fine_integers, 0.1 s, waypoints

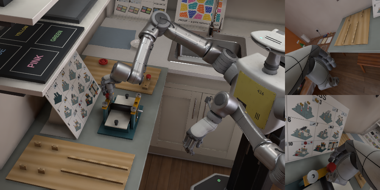R 636 -463 149, -1 0 -100, -11 -99 0, 31, tips 15 27 134, 27 73 135, 6 75 135, -11 46 61. L 526 58 183, 0 -1 -100, -100 2 0, 30, tips 15 -28 134, 25 -74 135, 7 -73 135, -11 -74 131. Base. Camera 1345 787 1235, -47 -64 -60, -83 56 6
63551,-46294,14882,31362,-1683,-117,3128,1463,2654,13399,2692,7299,13508,649,7505,13549,-1078,4626,6114,52630,5794,18301,21905,-22455,77,2955,1481,-2771,13411,2540,-7365,13546,702,-7326,13509,-1116,-7404,13129,0,0,0

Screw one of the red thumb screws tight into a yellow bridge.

63624,-46229,14954,31390,-1530,-106,3491,1402,2398,13402,2591,7534,13506,647,7683,13554,-1078,4326,6814,52651,5780,18294,21905,-22455,76,2991,1466,-2782,13410,2474,-7442,13546,699,-7261,13516,-1112,-7396,13122,-73,-16,5
